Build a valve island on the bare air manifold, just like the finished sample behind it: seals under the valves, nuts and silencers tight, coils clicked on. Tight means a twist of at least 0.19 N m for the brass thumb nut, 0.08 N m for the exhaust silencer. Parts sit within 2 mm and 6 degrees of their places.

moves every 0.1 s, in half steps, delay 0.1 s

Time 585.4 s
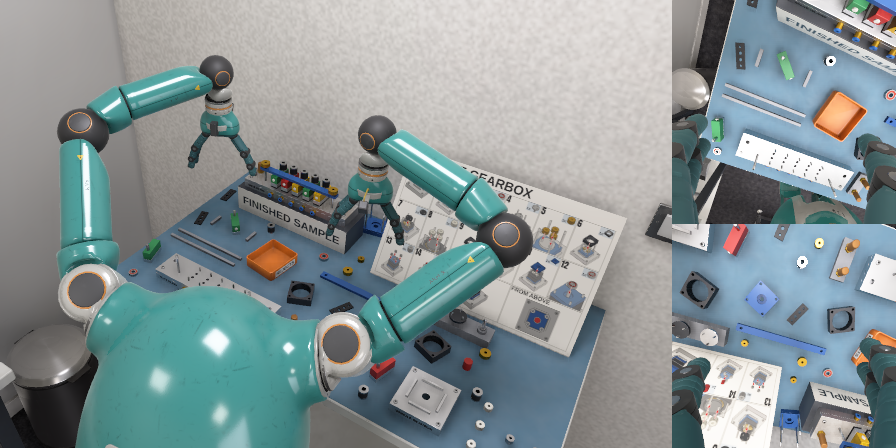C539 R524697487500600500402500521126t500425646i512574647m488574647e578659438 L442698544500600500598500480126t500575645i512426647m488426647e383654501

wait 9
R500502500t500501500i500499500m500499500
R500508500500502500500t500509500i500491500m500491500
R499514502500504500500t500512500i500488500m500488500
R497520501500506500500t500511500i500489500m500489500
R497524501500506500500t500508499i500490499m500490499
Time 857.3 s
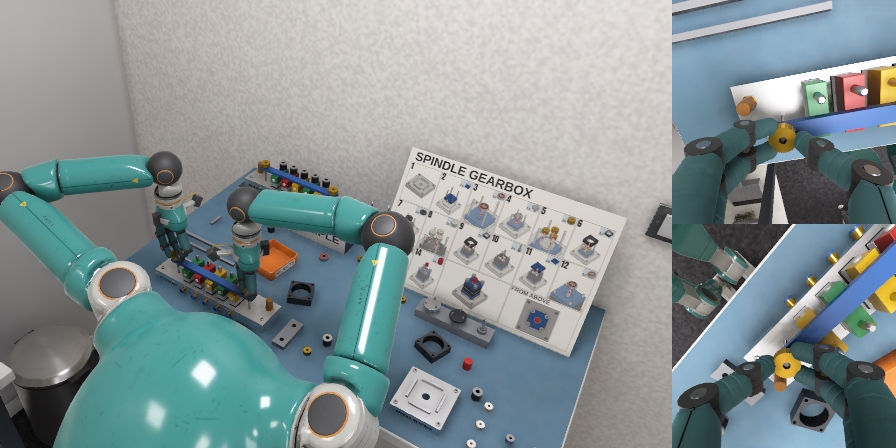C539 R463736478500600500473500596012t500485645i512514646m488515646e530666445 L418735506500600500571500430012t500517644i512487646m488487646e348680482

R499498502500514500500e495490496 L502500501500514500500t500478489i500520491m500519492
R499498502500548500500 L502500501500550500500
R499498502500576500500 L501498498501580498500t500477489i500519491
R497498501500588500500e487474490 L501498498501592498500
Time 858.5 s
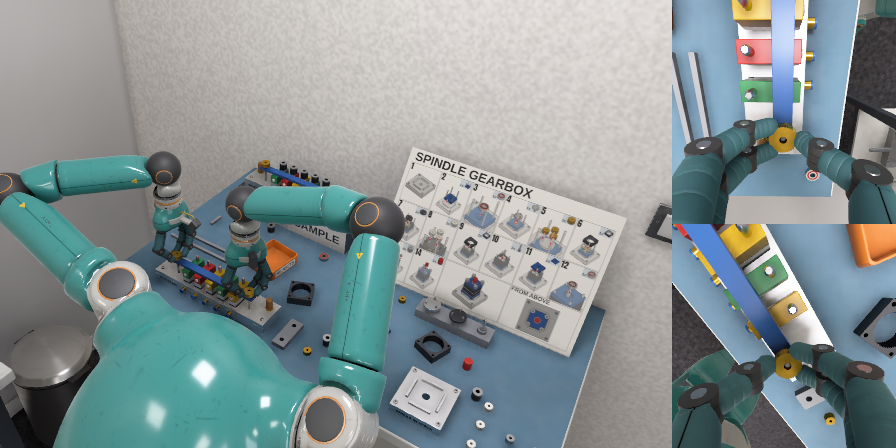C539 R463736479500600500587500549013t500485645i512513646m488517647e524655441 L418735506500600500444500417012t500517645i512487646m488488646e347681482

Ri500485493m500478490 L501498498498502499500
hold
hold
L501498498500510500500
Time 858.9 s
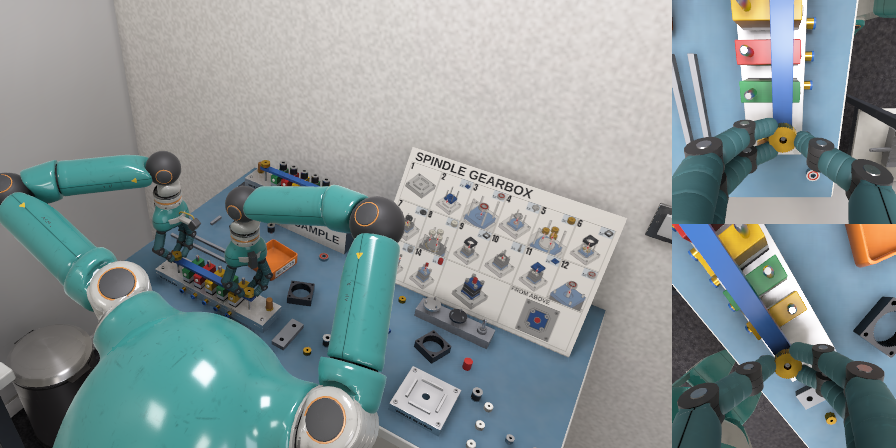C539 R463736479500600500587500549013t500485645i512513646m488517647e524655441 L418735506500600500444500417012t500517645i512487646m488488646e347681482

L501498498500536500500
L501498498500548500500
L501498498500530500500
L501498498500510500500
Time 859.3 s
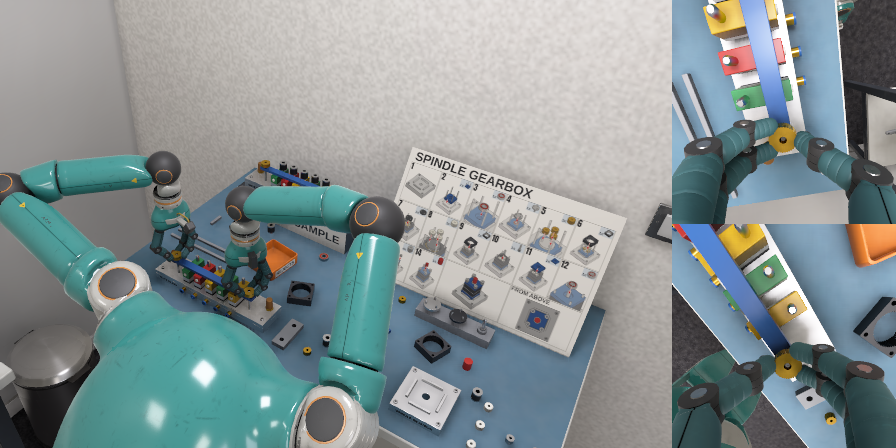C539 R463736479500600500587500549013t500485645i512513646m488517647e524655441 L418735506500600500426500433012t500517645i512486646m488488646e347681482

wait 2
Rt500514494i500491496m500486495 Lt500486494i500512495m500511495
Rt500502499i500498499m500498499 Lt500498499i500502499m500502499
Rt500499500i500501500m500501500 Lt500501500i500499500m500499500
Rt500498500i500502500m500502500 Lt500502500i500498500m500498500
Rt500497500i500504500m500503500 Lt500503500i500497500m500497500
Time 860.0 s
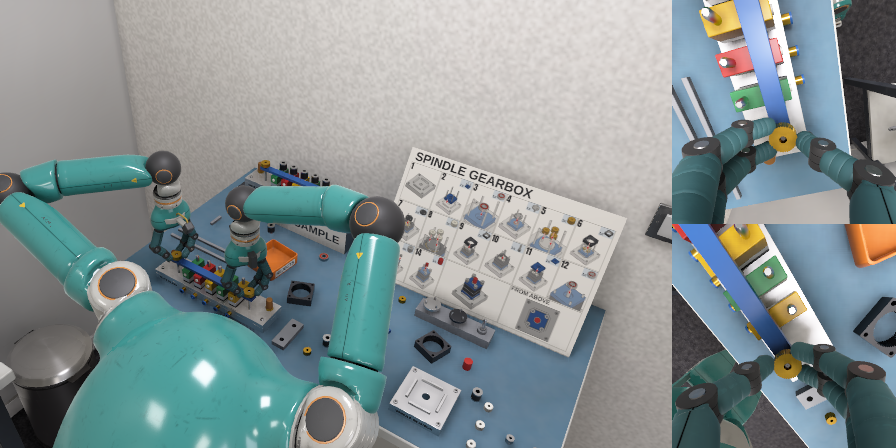C539 R462736479500600500588500548017t500483645i512515646m488519647e524655441 L418735506500600500425500433017t500519645i512484647m488486646e347681482

Rt500495500i500506500m500504500 Lt500505500i500494500m500493500
Rt500495500i500507500 Lt500505500m500492500
Ri500507500m500501499 Lt500502501m500492500
R500488500i500504500 L500488500m500496500
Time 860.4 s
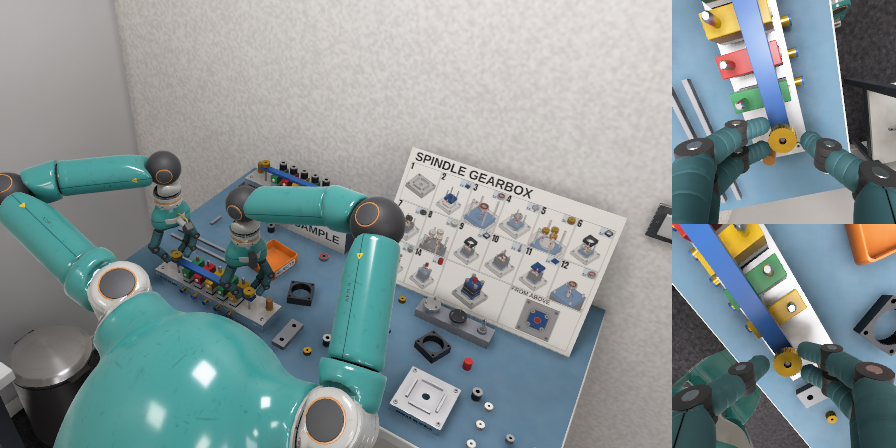C539 R463736479500600500588500548027t500478645i512522646m488523647e524655441 L418735506500600500425500434028t500524645i512479647m488478646e347681482

R502456501i500501501m500499500e510496496 L501456503500496500500m500499500
R508436497i500499500e520490489 L506436507500484500500t500499500m500501500
R524444488 L516448515499462502500
R547462480i500499500e552498482 L522470522499440502500
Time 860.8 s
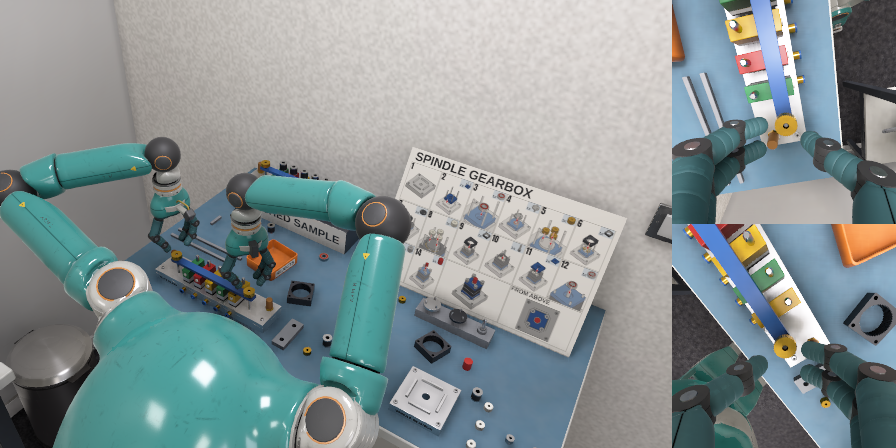C539 R464726478500600500588500548028t500477645i512523647m488522647e526654439 L419726507501600500431500427028t500523646i512478647m488477646e348680483

R577484469e583508475 L526488526500426500500
R598502460e598506460 L529500529500422500500
R610506451e600502443 L531506530500420500500
R615508449e603506431 L530508532500418500500
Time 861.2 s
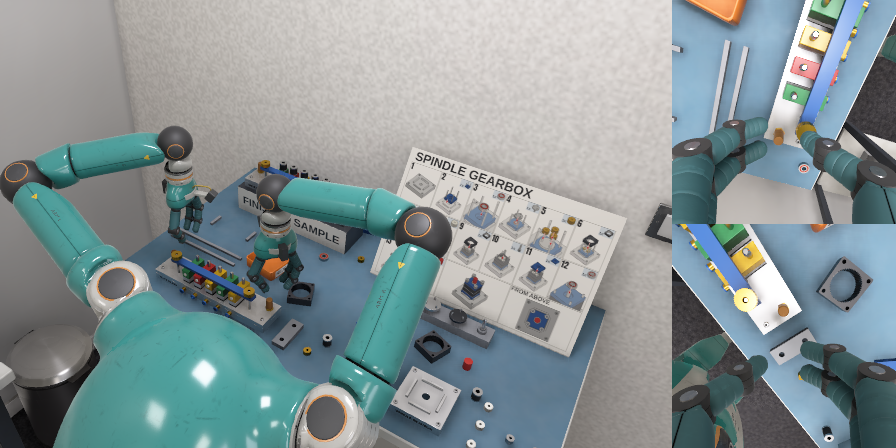C539 R485724470500600501588500548028t500477645i512522647m488522647e548654430 L426724514500600500487500401028t500523646i512478647m488478646e356678490

R616508447e597512425 L529506531500418500500
R618508448e592516416 L529506529500416500500
R618508448e586522409 L531506530500416500500
R615508449e577524404 L531506530500418500500
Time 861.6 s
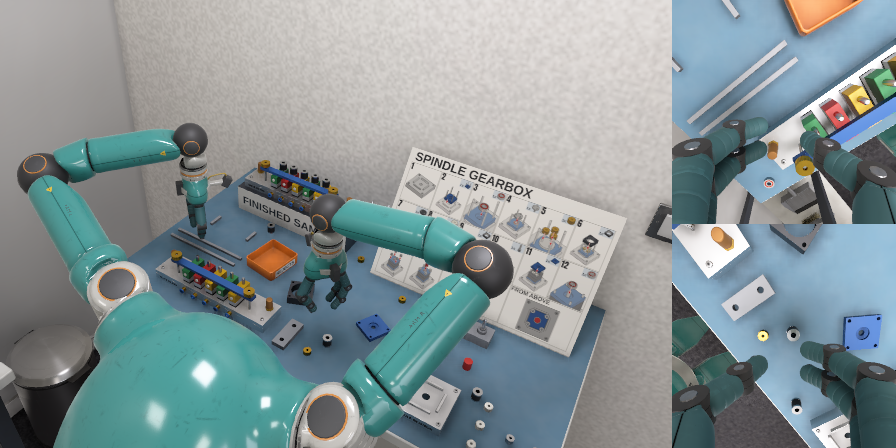C539 R510725458500600500588500548028t500477645i512522647m488522647e568657411 L432725520500600500546500411028t500523646i512478647m488478646e362677496

R617508450e568526396 L529508531500418500500
R617508450 L529508531500416500500e531490519
R618508448 L530508532500416500500e533492520
R616506447 L531504530502418501500e533494520
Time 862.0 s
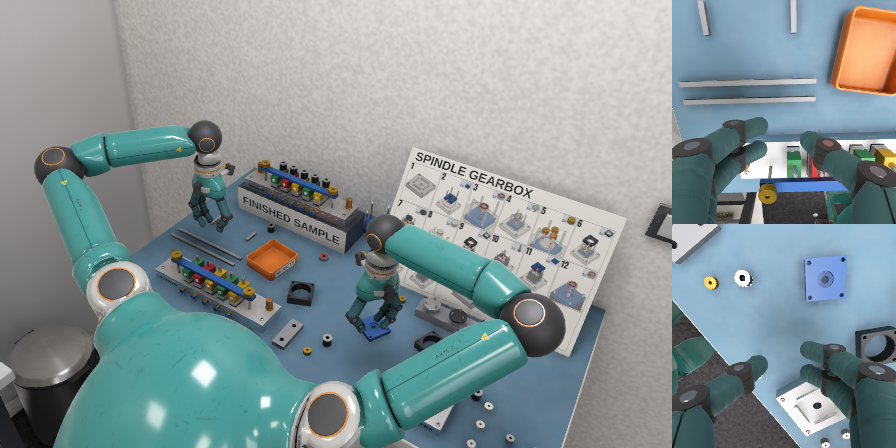C539 R535727448500600500588500548028t500477645i512522647m488522647e581664388 L438727527500600500589500455028t500523646i512478647m488478646e369675500

R616508447 L529508529500418500500e534494518
R617506450 L529506531500416500500
R616506452 L530506532500416500500
R604506456 L529506529500418500500
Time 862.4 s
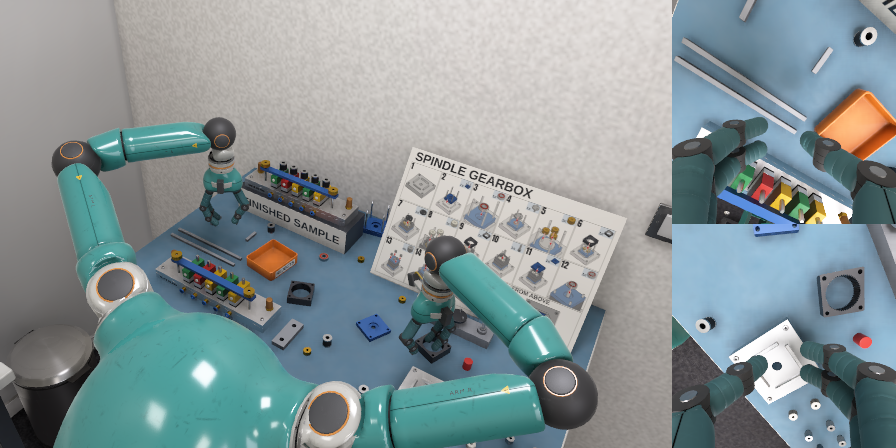C539 R558728438500600500588500548028t500477645i512522647m488522647e585670370 L444728533500600500600500508028t500523646i512478647m488478646e375674503

R584506463 L529508531500418500500
R560502474 L530506532500416500500
R529500488 L530508532500416500500e538492513
R507500499 L529508531500418500500e537490510
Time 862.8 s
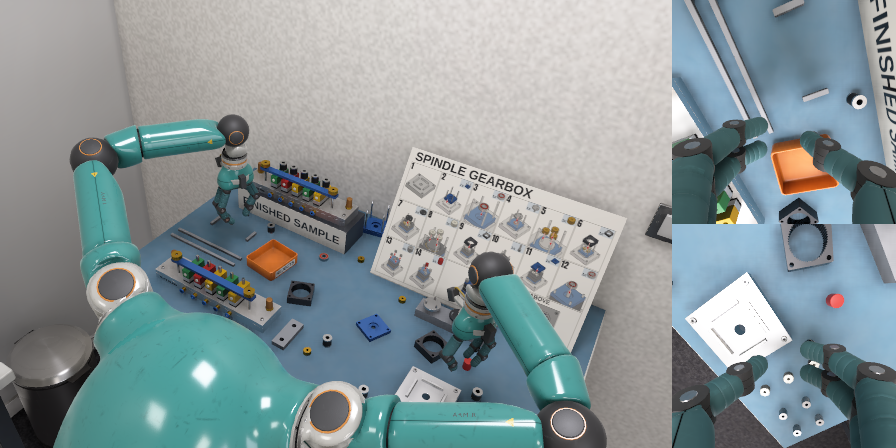C539 R574729430500600500588500548028t500477645i512522647m488522647e585676357 L451730539500600499577500564028t500523646i512478647m488478646e382674507

L529506529502418501500
L531506530502418501500
L530506532500416500500
L529506531500418500500
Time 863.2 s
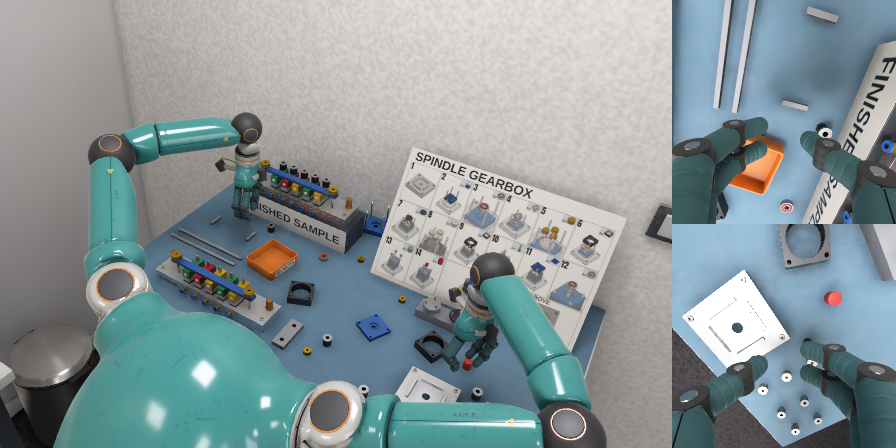C539 R574729430500600500588500548028t500477645i512522647m488522647e585676356 L458732547500600499518501598028t500523646i512478647m488478646e393673510

L529506531500418500500
L531506530501418498500e543494506
L531508530501418498500
L529510529502420501500
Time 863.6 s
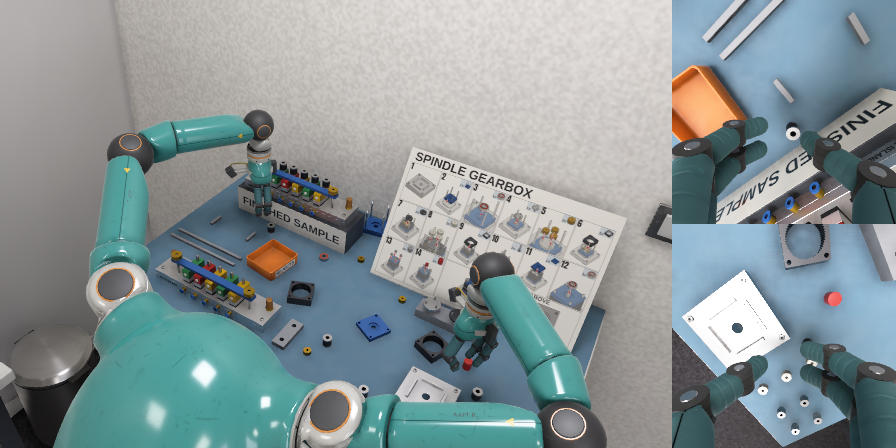C539 R574729431500600500588500548028t500477645i512522647m488522647e585676356 L464733553500600499465501594028t500523646i512478647m488478646e400673512

L524522525500428500500
L520536521500444500500
L510552513500470500500
L503554503500490500500
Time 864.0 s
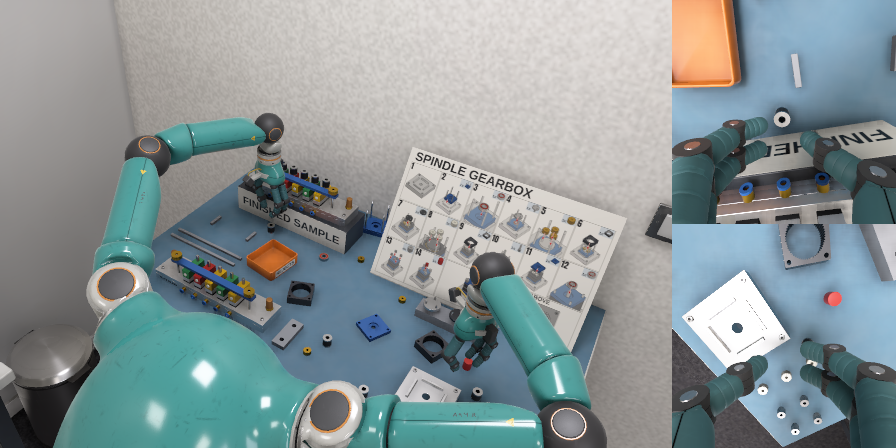C539 R574729431500600500588500548028t500477645i512522647m488522647e585676356 L468739558500600499426500568028t500523646i512478647m488478646e408675513

L500530500
hold
hold
hold
L501516498503500499500
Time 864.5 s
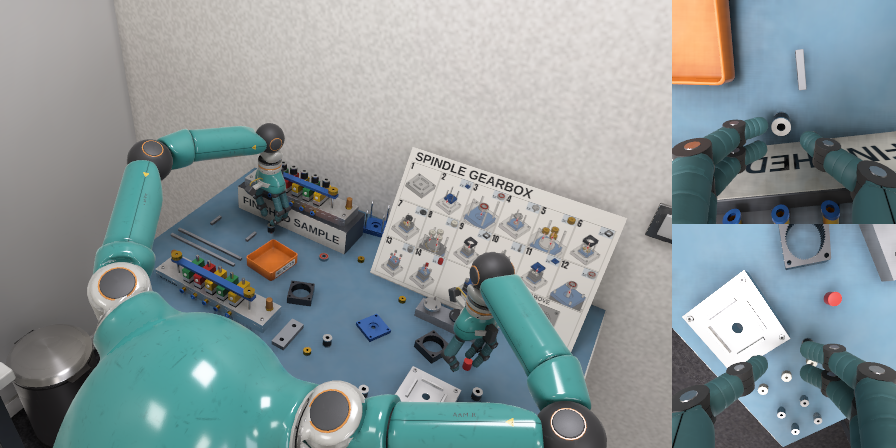C539 R574729431500600500588500548028t500477645i512522647m488522647e585676356 L468744558500600499425500566028t500523646i512478647m488478646e409677514

L501532498
L500536500
L500532500
L500520500
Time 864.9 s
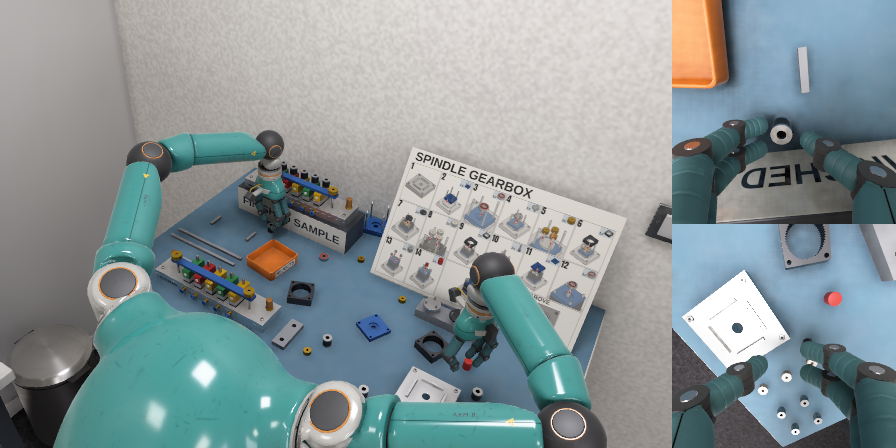C539 R574729431500600500588500548028t500477645i512522647m488522647e585676356 L469750558500600501425500566028t500523646i512478647m488478646e408680515

hold
hold
hold
Lt500495500i500506500m500504501
hold
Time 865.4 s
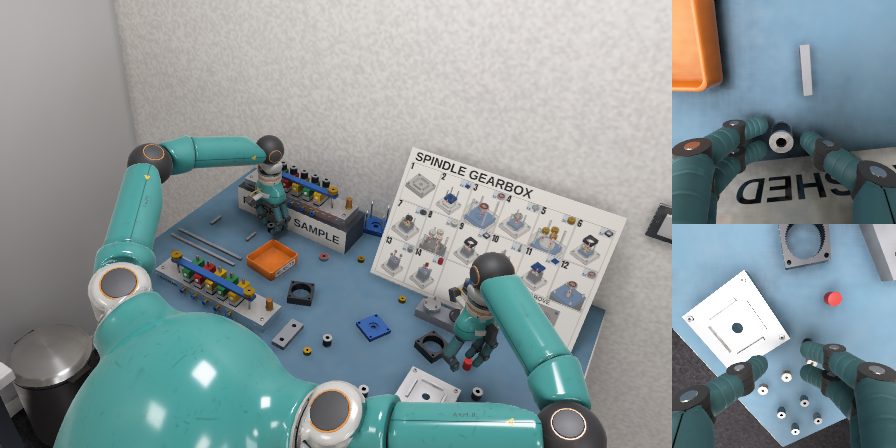C539 R574729431500600500588500548028t500477645i512522647m488522647e585676356 L469752558500600501425500566026t500522646i512479647m488478647e408680515

Lt500495500i500506500m500505500
Lt500495500i500506500m500506500
Lt500495500i500506500m500506500
Lt500495500i500506500m500506500
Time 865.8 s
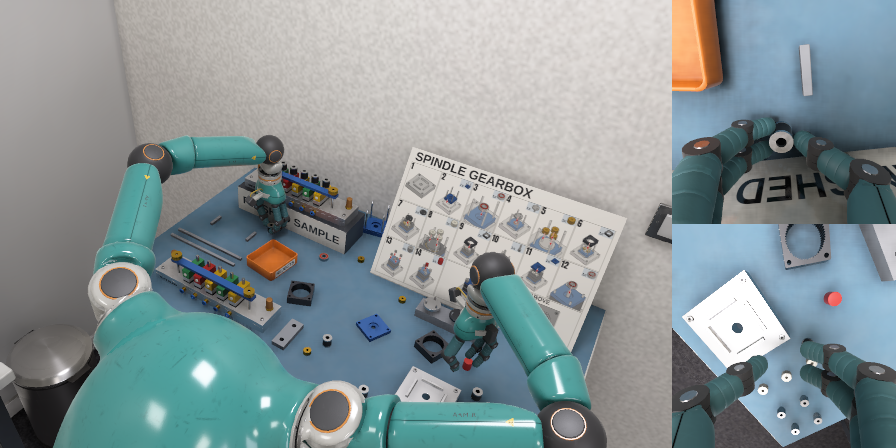C539 R574729431500600500588500548028t500477645i512522647m488522647e585676356 L469752558500600501425500566014t500516646i512485647m488484647e408680515

Lt500500499i500501499m500506499
Lt500496498i500504498m500503498
Lt500491496i500508496m500506497
Lt500488496i500508497
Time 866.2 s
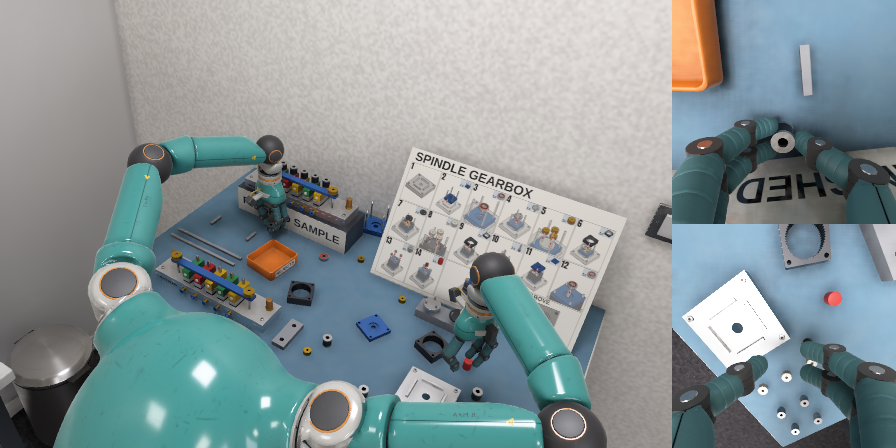C539 R574729431500600500588500548028t500477645i512522647m488522647e585676356 L469752558500600501425500566011t500515645i512487647m488487646e408680515

L501482498m500506498
L501448498
L499422497t500491496i500508497
L496414494m500507497e498462488
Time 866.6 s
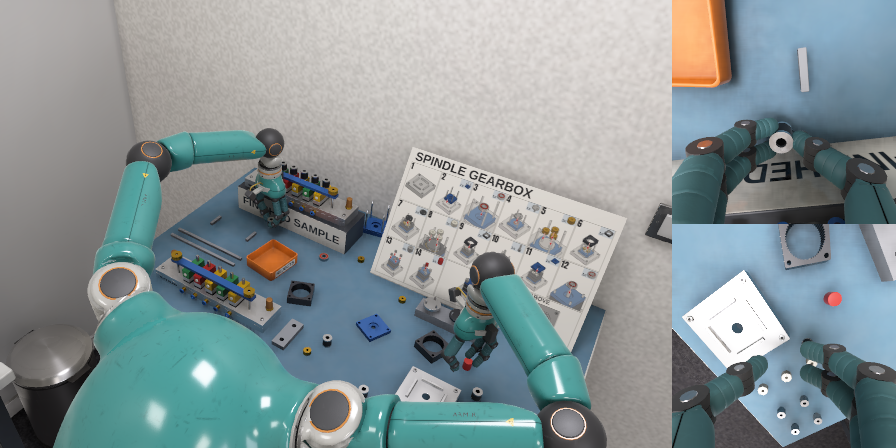C539 R574729431500600500588500548028t500477645i512522647m488522647e585676356 L469743557500600501425500566010t500514645i512487647m488487647e408677514

L484428481500498500500e480462485
L466450461500494500500e451466482
L448470436497492501500e425474478
L433480415497492501500i500509497e403482472
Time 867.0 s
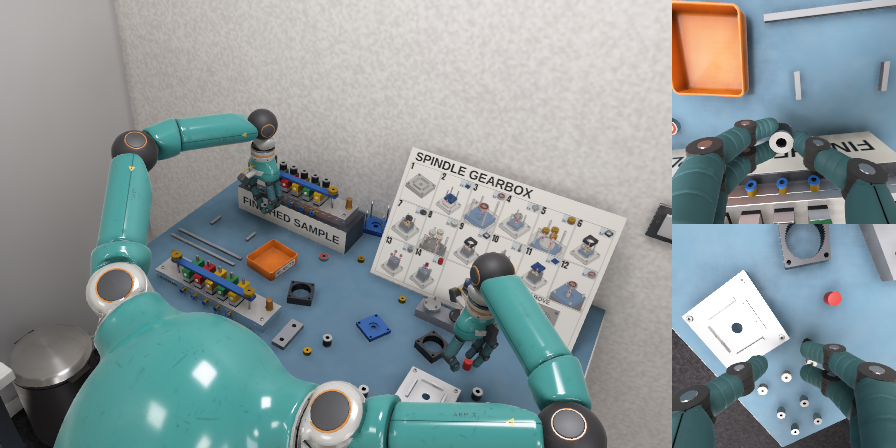C539 R574729431500600500588500548028t500477645i512522647m488522647e585676356 L464731551500600501423500564010t500514645i512487647m488487646e402671511

L421484401500490500500t500489496i500510497m500508498e391492465
L419484396500490500500t500488495i500511496m500509497
L417486396497490501500t500487495
L417486396497490501500m500510496
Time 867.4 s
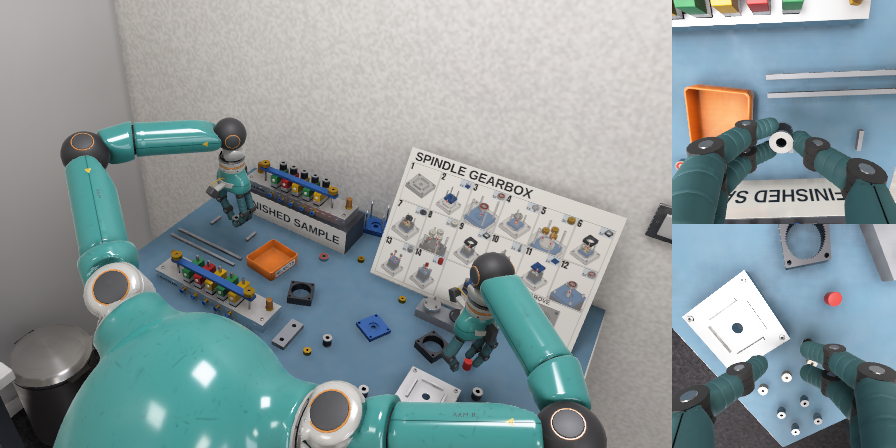C539 R574729431500600500588500548028t500477645i512522647m488522647e585676356 L445727528500600501418500558009t500514645i512487647m488487647e374670501

L424488405497490501500
L434492417497492501500
L451506439496494500500
L472524463497496501500
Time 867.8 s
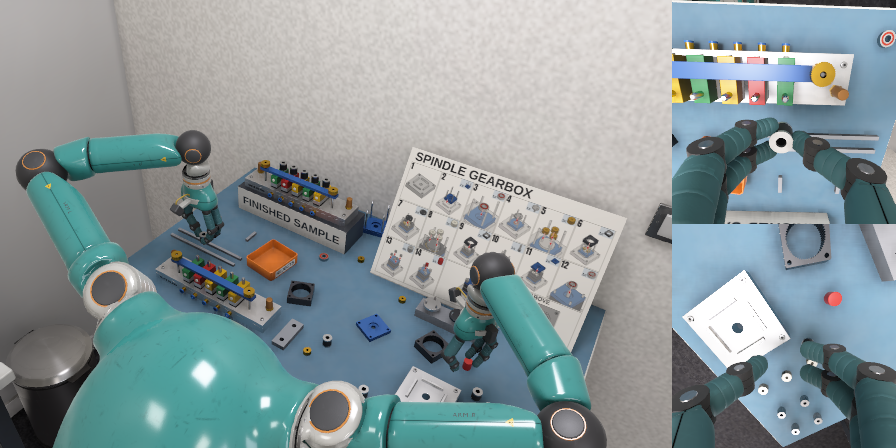C539 R574729431500600500588500548028t500477645i512522647m488522647e585676356 L432725511501600501415500553009t500514645i512487647m488487647e361674494

L486528481t500489496i500510496m500508497
Lt500491497i500508497m500507498
hold
hold
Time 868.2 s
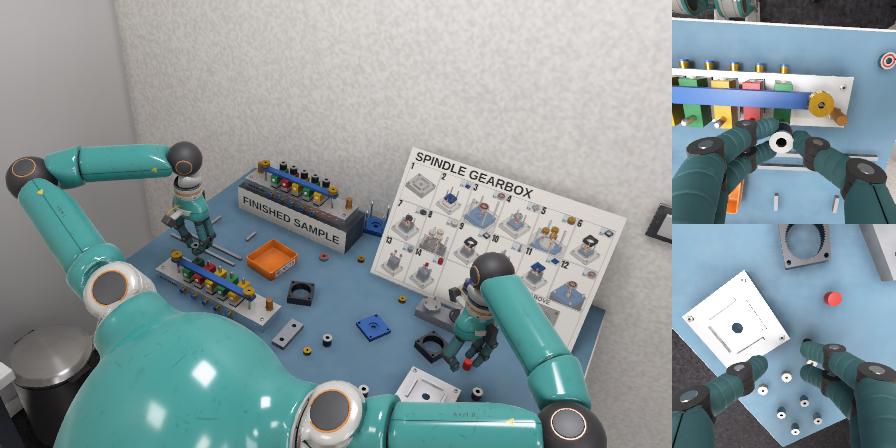C539 R574729431500600500588500548028t500477645i512522647m488522647e585676356 L429729508500600500415500552010t500514646i512487647m488487647e357677491

L500504500t500491496
L502508501
L502510501
L502510501
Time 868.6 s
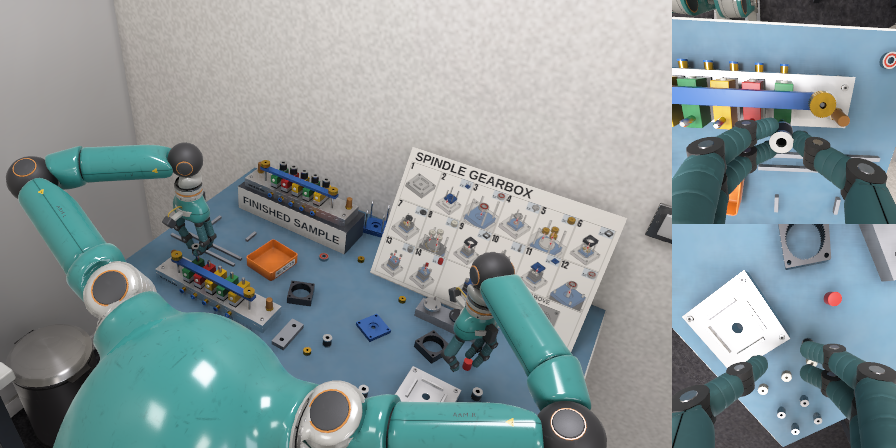C539 R574729431500600500588500548028t500477645i512522647m488522647e585676356 L429731508500600500415500552010t500514645i512487647m488487647e357677491

L500512500
L499512502
L499510502
L500508500
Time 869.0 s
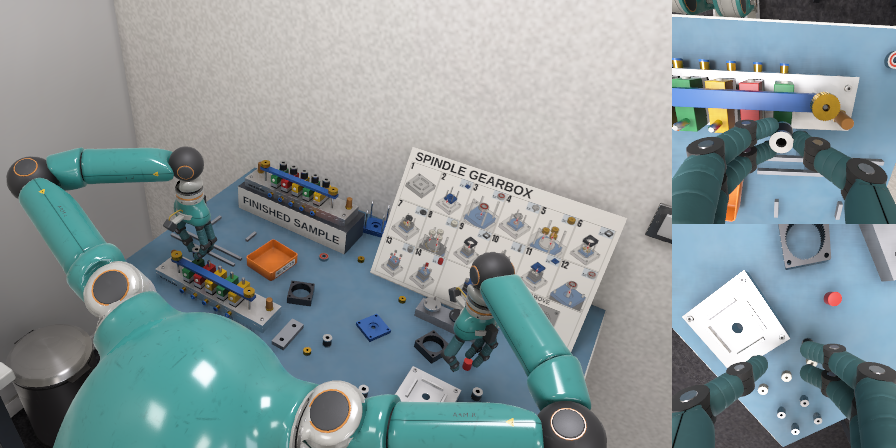C539 R574729431500600500588500548028t500477645i512522647m488522647e585676356 L429733508500600500415500552010t500514645i512487647m488487647e357677491

L500510500
L500510500
L500510500
L500510500
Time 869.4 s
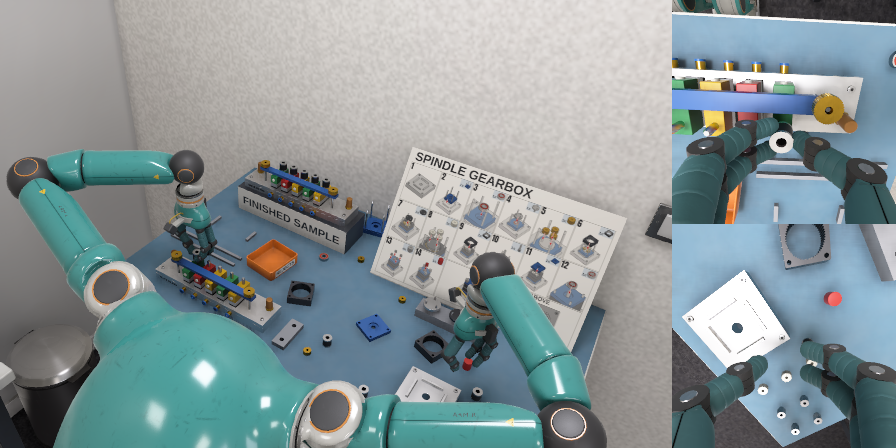C539 R574729431500600500588500548028t500477645i512522647m488522647e585676356 L429735508500600500415500552010t500514645i512487647m488487647e357677491

L500510500
L500510500
L500498500t500489496i500509497m500507497
hold
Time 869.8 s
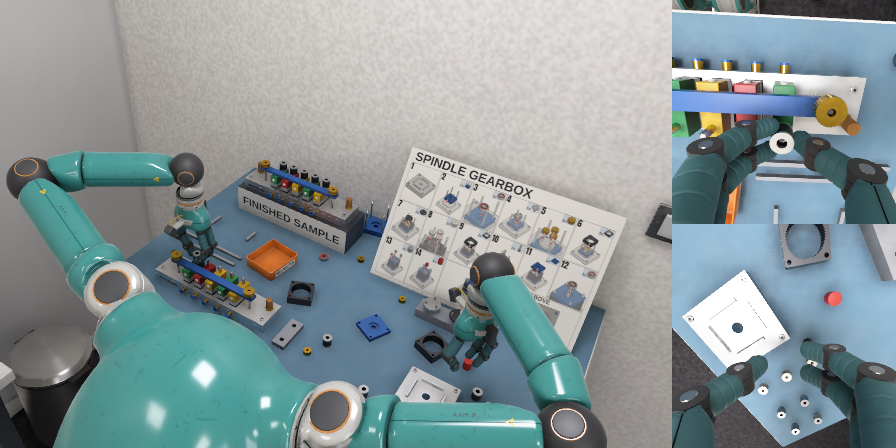C539 R574729430500600500588500548028t500477645i512522647m488522647e585676356 L429736508500600500415500552010t500514645i512487647m488487647e357678491

hold
Lm500508497
hold
hold
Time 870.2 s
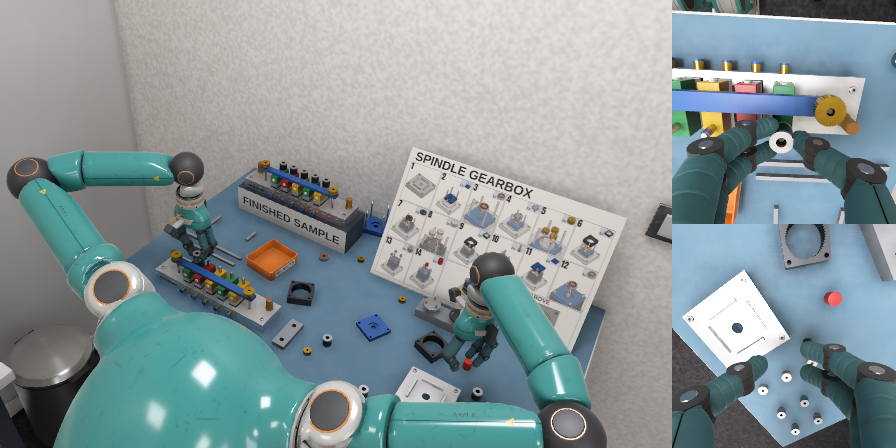C539 R574729431500600500588500548028t500477645i512522647m488522647e585676356 L429736508500600500415500552010t500514645i512487647m488487647e357678491

L500506500
L500510500t500485493i500513494m500512495
L500514500t500483492i500515494m500513495
L500518500t500480490i500516493m500514494
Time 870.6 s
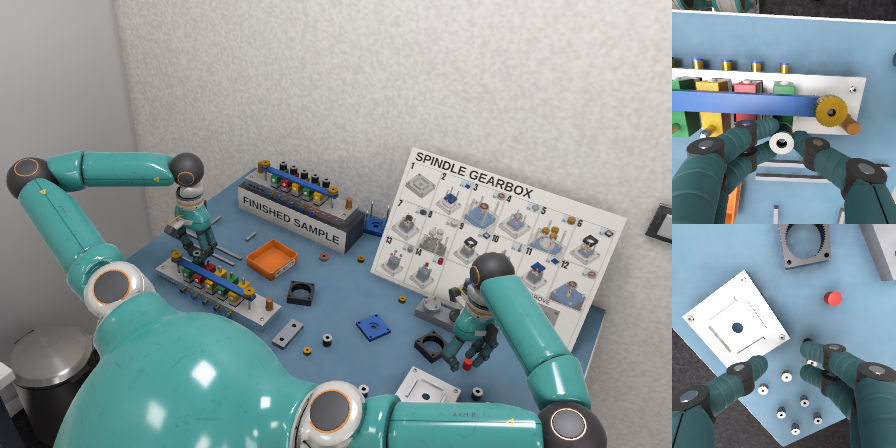C539 R574729430500600500588500548028t500477645i512522647m488522647e585676356 L429737508500600501415500552009t500514645i512488646m488488646e357678491

Lt500479489i500517492m500516493
Lt500478489i500518492
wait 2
L500508500t500474486i500521491m500519492
L500504500t500479490i500517493m500515494
L500504500t500493497i500506498m500505498
Lt500501500i500499500m500499500
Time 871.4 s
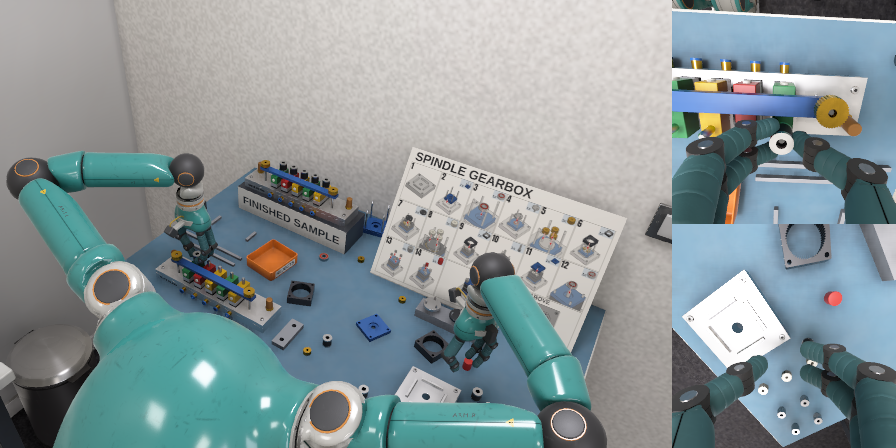C539 R574729430500600500588500548028t500477645i512522647m488522647e585676356 L429737508500600500415500552008t500514645i512488646m488488646e357678491

Lt500502500i500498500m500498500
Lt500502500i500498500m500498500
Li500498500
L500496500m500499500
L500468500
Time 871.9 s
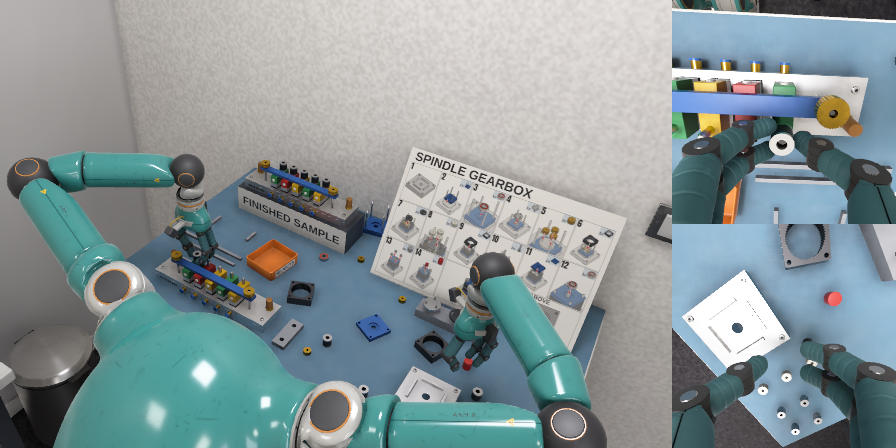C539 R574729431500600500588500548028t500477645i512522647m488522647e585676356 L429737508500600500415500552014t500517645i512485646m488486646e357678491

L501440498t500503500i500496500m500496500
L512434492500504500500t500505500i500495500m500494500
L526446484500510500500i500495500
L548470472500522500500
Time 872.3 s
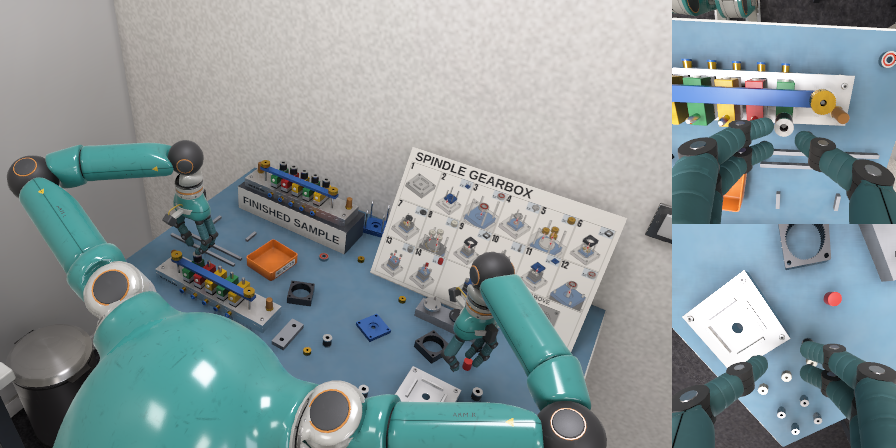C539 R574729431500600500588500548028t500477645i512522647m488522647e585676356 L431726507500600500416500554022t500520645i512481646m488481646e359675493

L570492459500532500500t500502500
L592504448500540500500e583456540
L602508440498544499500
L607510437500548500500
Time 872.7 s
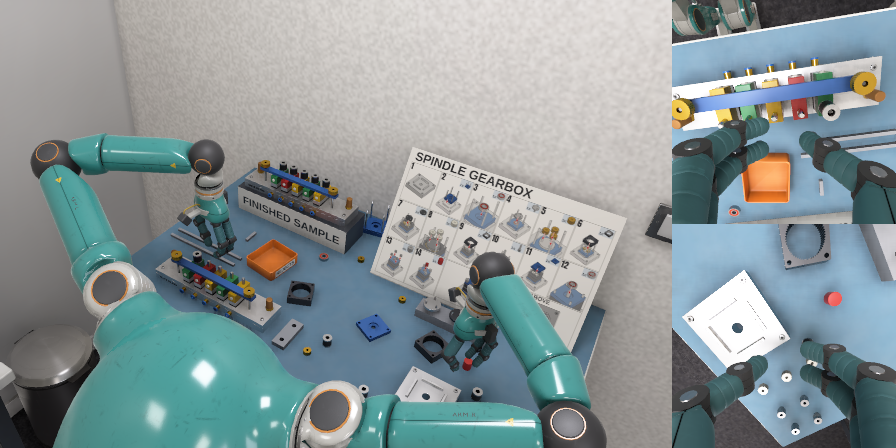C539 R574729431500600500588500548028t500477645i512522647m488522647e585676356 L448724497500600500432500573026t500523645i512479646m488479646e376666501

L607512437500548500500m500499500
L607516437498548499500e627470523
L607522437498548499500
L604526438501546498500
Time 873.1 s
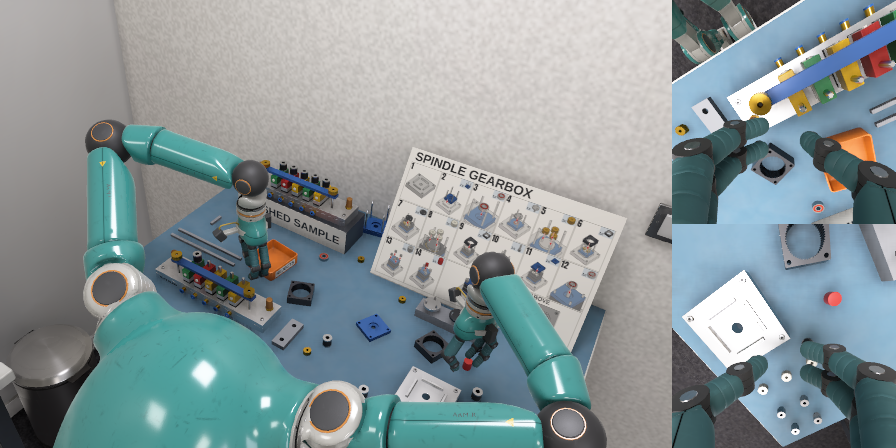C539 R574729431500600500588500548028t500477645i512522647m488522647e585676356 L471727484499600500463500593027t500523645i512479646m488479646e404660506

L603532438499546497500
L604536440499546497500
L600536443501544498500e623514483
L593534447501540498500e609514475
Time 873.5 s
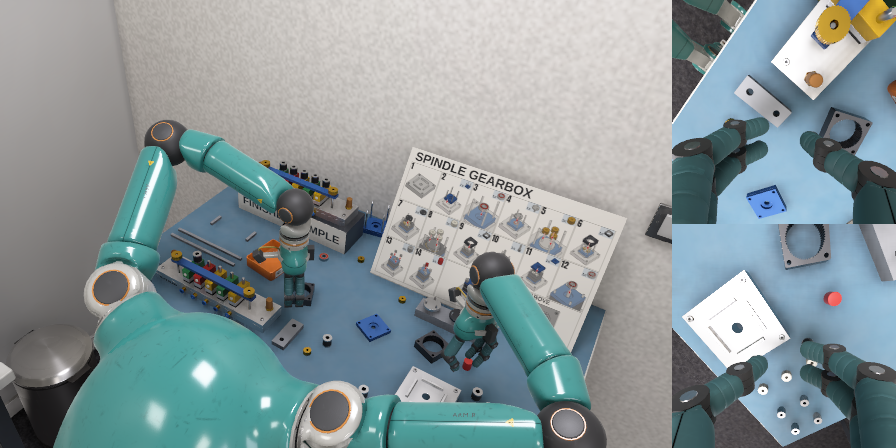C539 R574729431500600500588500548028t500477645i512522647m488522647e585676356 L493734470500600500496500600027t500523645i512479646m488478646e432662505

L576534455501534498500e590520476
L551540471499524497500e562526486
L527542485499514497500
L510528496
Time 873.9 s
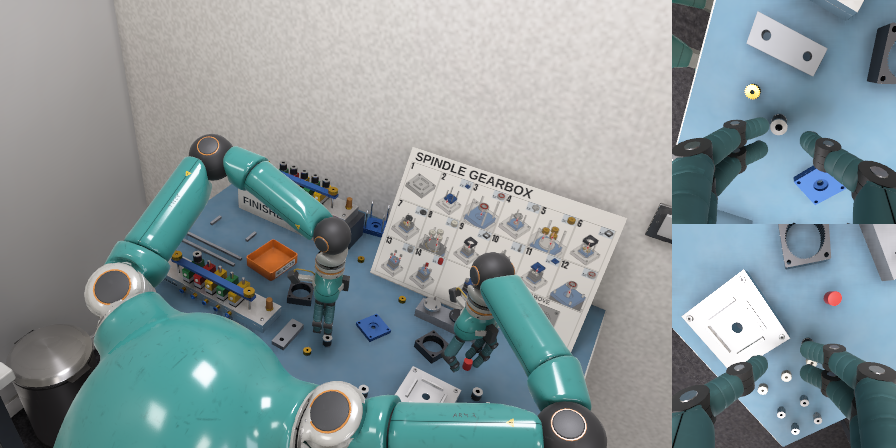C539 R574729430500600500588500548028t500477645i512522647m488522647e585676356 L507741462500600500518500598027t500523645i512479646m488478646e445665501

L503510499
hold
hold
hold
L497514501501500503500
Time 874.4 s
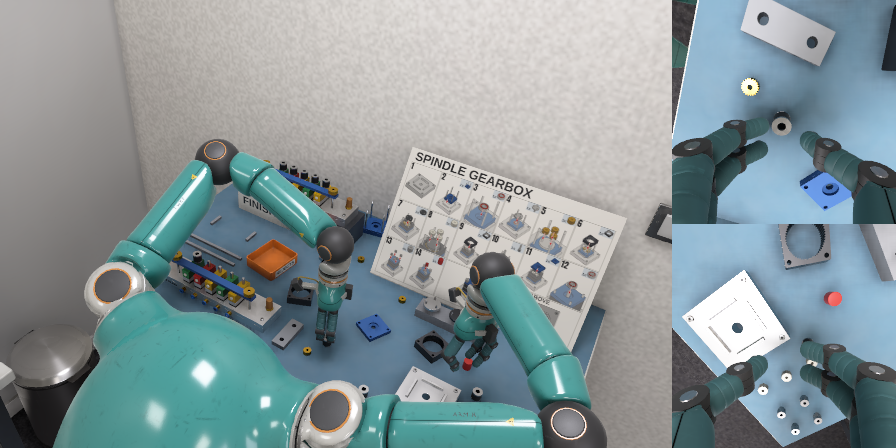C539 R574729431500600500588500548028t500477645i512522647m488522647e585675356 L508744462501600500520500598027t500523645i512479646m488478646e447667502

L497530501
L498536499
L500532500
L500520500
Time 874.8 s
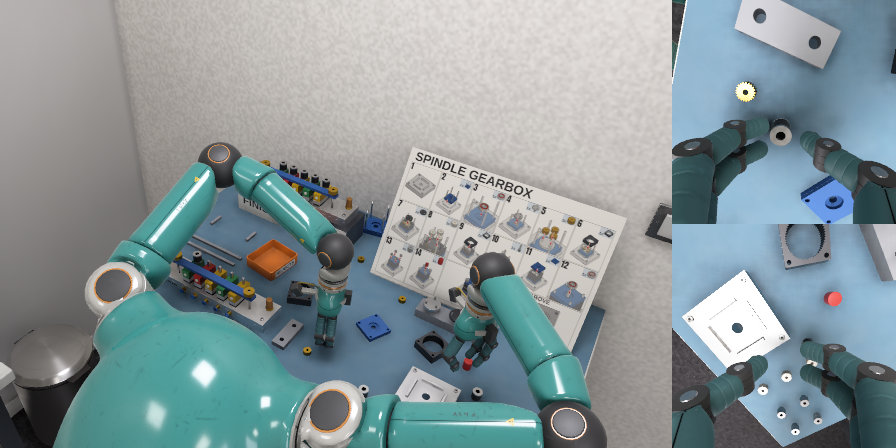C539 R574729431500600500588500548028t500477645i512522647m488522647e585675356 L508750462499600500520500598027t500523645i512479646m488478646e449671502

hold
hold
hold
Lt500496500i500504500m500504500
hold
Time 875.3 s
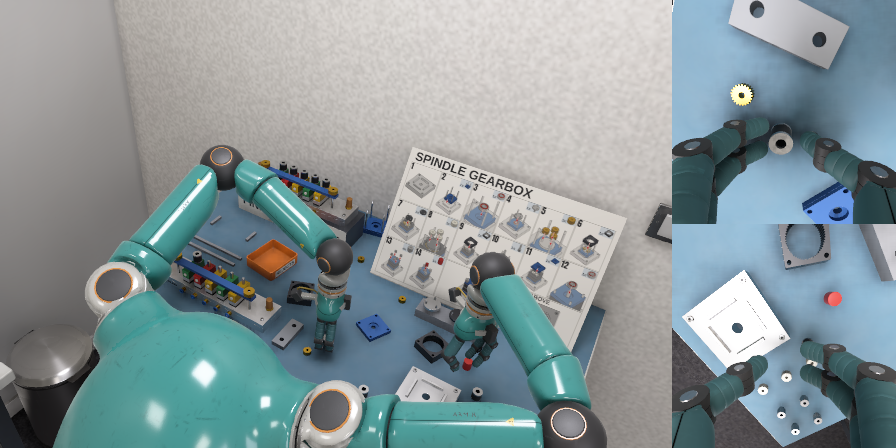C539 R574729431500600500588500548028t500477645i512522647m488522647e585675356 L508752462499600500520500598026t500522645i512480646m488479646e449671502

Lt500496500i500504500m500504500
Lt500496500i500504500m500504500
Lt500496500i500504500m500504500
Lt500496500i500504500m500504500
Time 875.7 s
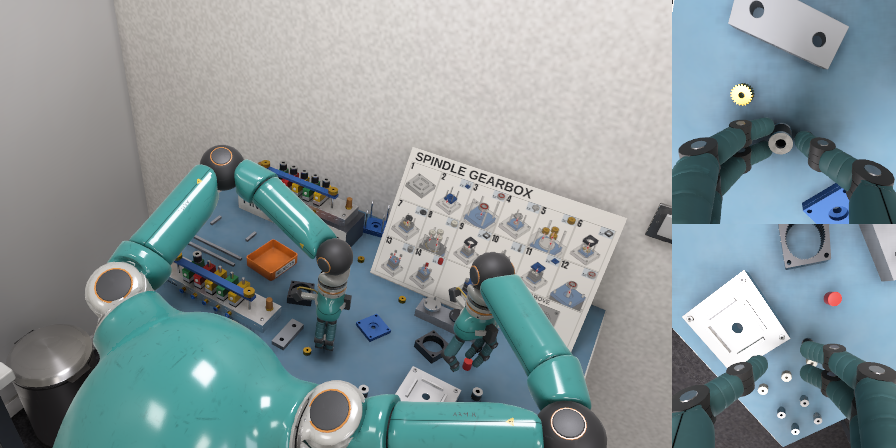C539 R574729431500600500588500548028t500477645i512522647m488522647e585675356 L508752462499600500520500598016t500517645i512484646m488483646e449671502

Lt500496500i500505500m500504500
Lt500501500i500500501m500501500
Lt500496499i500503499m500503499
Lt500491496i500507497m500506497
Lt500487495i500510496m500509497
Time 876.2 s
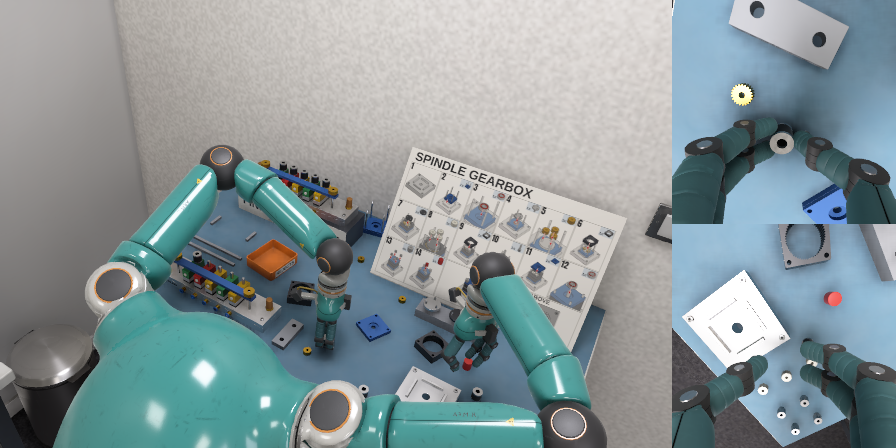C539 R574729431500600500588500548028t500477645i512522647m488522647e585675356 L508752462499600500520500598011t500515645i512487647m488486646e449671502

Li500509496m500509497
L497482501m500509497
L495452502i500509496m500510496
L478434511500504500500
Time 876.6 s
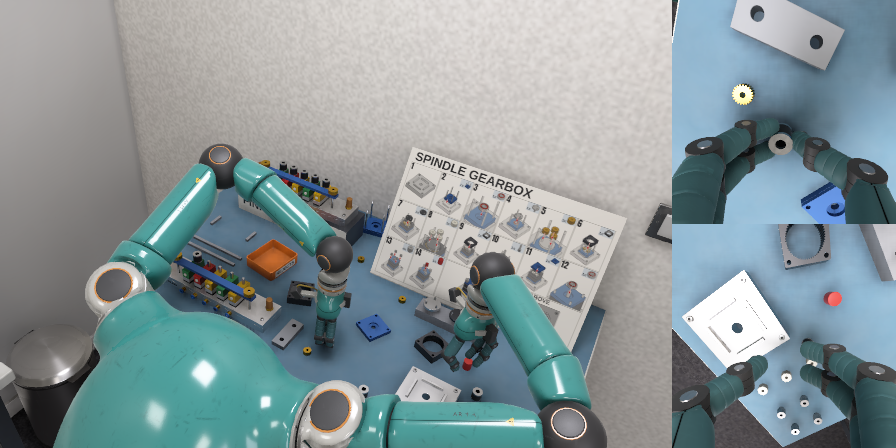C539 R574729431500600500588500548028t500477645i512522647m488522647e585675356 L507749462499600500520500598009t500514645i512488646m488486646e449670502

L455436525500506500500i500508497
L432444542500510500500
L412450553500512500500e391480525
L401452559500514500500e375484521
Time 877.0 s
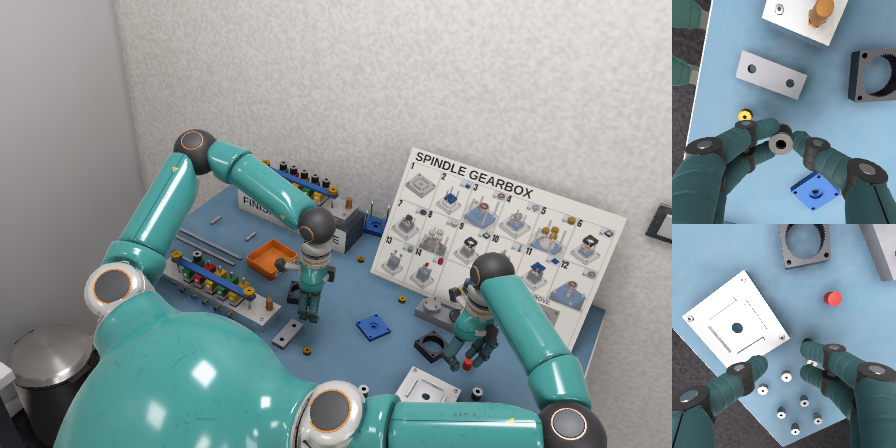C539 R574729431500600500588500548028t500477645i512522647m488522647e585676356 L493734470500600500526499596009t500514645i512488646m488486646e429663506

L399454559499514502500e372492513
L405458554499514502500
L421470546499512502500
L421480546499512502500
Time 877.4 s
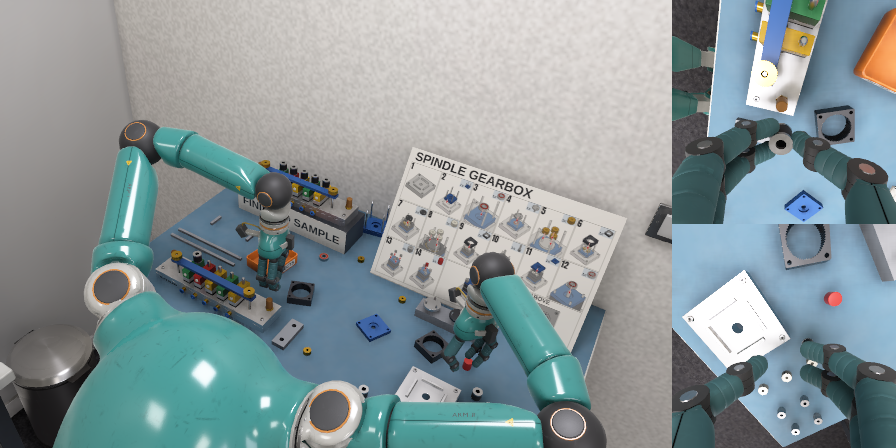C539 R574729431500600500588500548028t500477645i512522647m488522647e585676356 L474726482501600500536500593009t500514645i512488646m488486646e404663508

L411490555499512502500
L398496560500514500500
L393498563500516500500
L398500560502514501500
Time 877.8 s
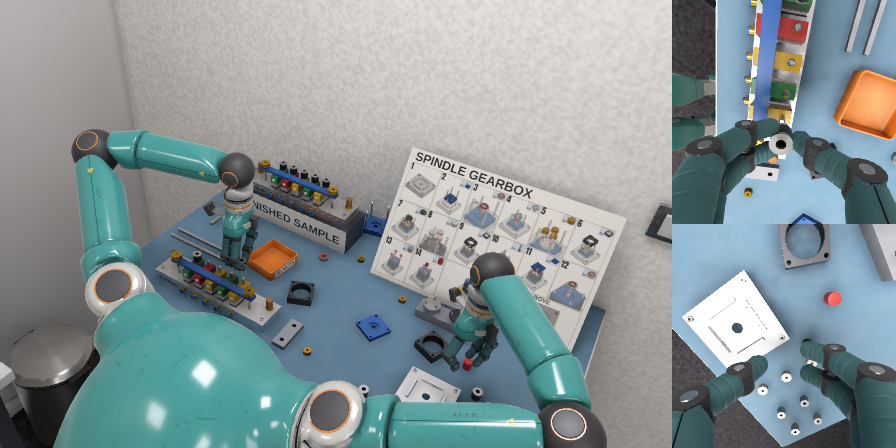C539 R574729431500600500588500548028t500477645i512522647m488522647e585676356 L452724494501600500545500589009t500514645i512488646m488486646e378670504

L411504555501512503500
L435514539499510502500
L462528524500506500500
L483530510
